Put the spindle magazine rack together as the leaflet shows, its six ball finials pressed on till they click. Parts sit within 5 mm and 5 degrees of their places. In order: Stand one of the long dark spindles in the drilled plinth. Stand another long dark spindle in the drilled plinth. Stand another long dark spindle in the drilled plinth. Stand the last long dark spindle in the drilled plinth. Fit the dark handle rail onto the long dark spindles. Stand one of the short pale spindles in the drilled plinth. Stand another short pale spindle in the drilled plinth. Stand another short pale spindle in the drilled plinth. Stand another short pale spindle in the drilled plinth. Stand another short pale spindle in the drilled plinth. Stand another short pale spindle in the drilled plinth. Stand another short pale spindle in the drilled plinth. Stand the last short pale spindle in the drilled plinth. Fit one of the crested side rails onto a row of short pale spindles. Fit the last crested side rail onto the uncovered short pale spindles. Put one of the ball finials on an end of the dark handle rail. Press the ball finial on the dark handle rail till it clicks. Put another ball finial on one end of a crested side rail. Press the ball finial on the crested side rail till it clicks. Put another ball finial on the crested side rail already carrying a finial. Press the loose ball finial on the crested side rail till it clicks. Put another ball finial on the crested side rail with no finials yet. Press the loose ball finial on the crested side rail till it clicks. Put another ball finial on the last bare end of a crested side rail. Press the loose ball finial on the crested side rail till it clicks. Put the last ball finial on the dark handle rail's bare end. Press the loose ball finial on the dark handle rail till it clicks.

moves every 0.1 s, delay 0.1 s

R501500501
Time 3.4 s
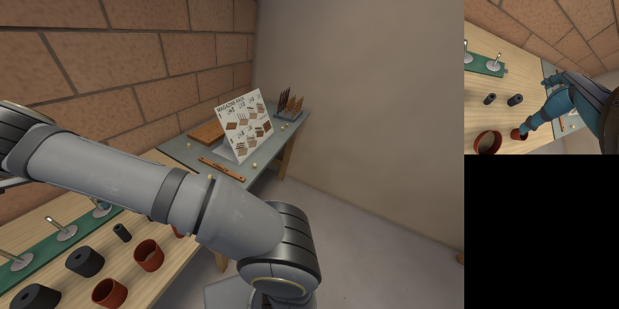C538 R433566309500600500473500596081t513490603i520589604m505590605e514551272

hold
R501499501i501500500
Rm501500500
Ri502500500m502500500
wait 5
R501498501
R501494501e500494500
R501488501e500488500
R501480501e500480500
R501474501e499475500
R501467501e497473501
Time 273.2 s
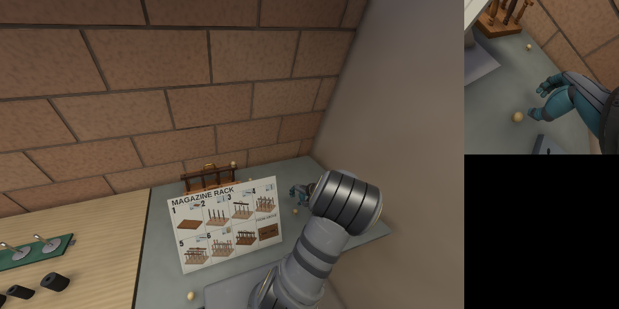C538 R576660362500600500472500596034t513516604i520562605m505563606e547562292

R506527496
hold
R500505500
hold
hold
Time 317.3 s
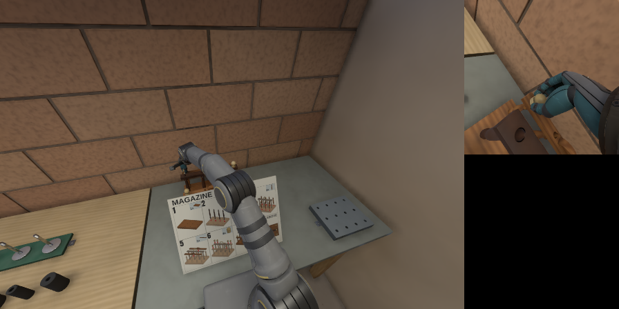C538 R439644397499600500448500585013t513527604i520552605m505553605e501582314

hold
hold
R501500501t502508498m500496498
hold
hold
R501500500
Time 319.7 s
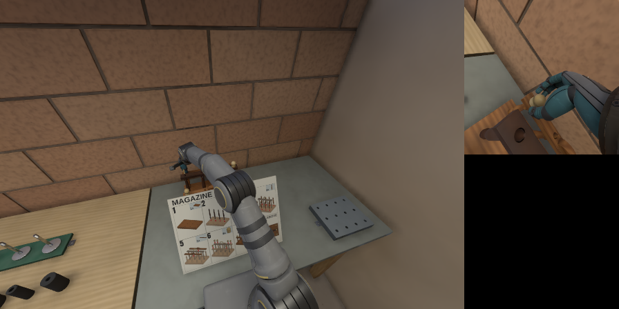C538 R439644397500600500448500585029t513519604i521561605m505561605e501583314

R501478502
R501479501i500495500m500496500
R501485500t500504500i500495500m500496500
R501492500m500496500
Rt500501500i500499500m500499500
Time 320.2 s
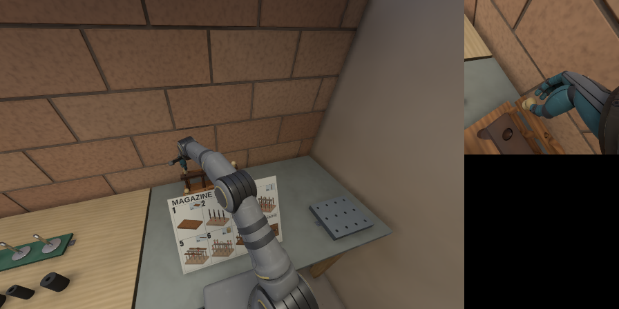C538 R439637397500600500448500585017t513525604i520553605m505555605e502582314

Rt500508498i499495499m500496499
Rt499504500i500495500m500496500
hold
Rt500501501i501497500m500497501
Rt500503501i500498500m500496501
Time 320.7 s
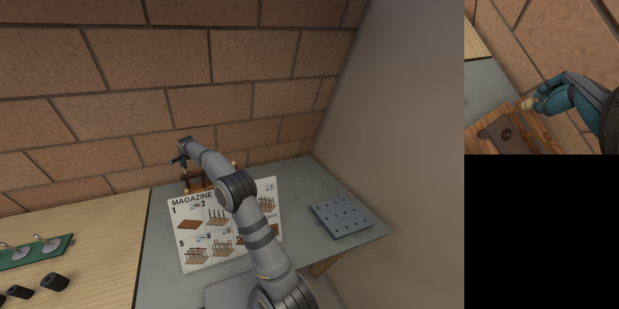C538 R439637397500600500448500585008t512529604i520548605m505551605e502582314

Rt501506498i499496499m500498499
Rt502516494i498491497m500493496
Rt500501500i501500500m500499500
R501503500t499496502i501502501
R501508500
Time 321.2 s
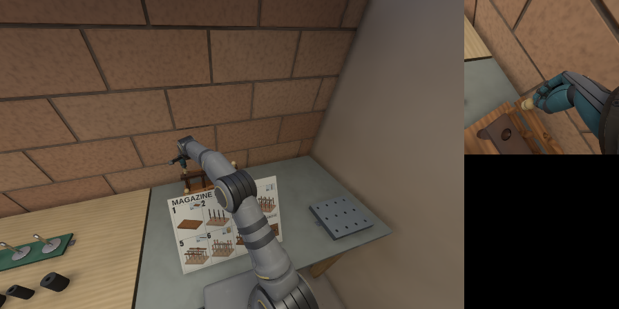C538 R439637397500600500448500585000t513536603i520545605m505546604e502582314

R501513500
R501515500
R501515500
hold
Ri500501500m500499500
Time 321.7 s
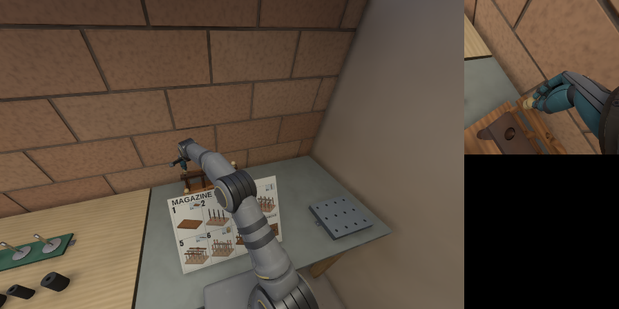C538 R439639398499600501448499585002t512532605i520546605m505548605e501582314

R500513500499500499500m500498500
hold
Rt501499500i499500500
Rm501497499
R501508501t501494500i499505500m501502499
R501498501t501491500i500509500m501506499
R500488501t500490500i500510500m500507500
R500479501t500491500
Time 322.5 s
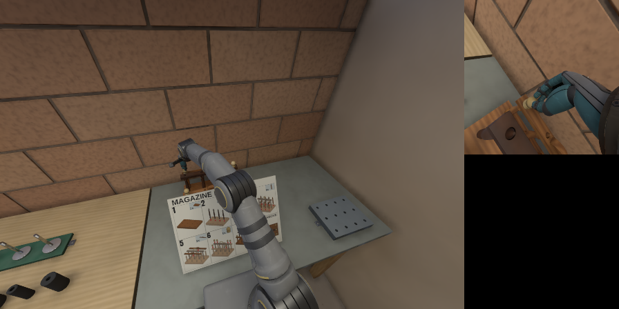C538 R439640398500600501448499585008t513529604i519551605m506550605e501582315

R501474500t500498500i500501500m499502500
Rt500502500i500498500
R501491500m500499500
hold
hold
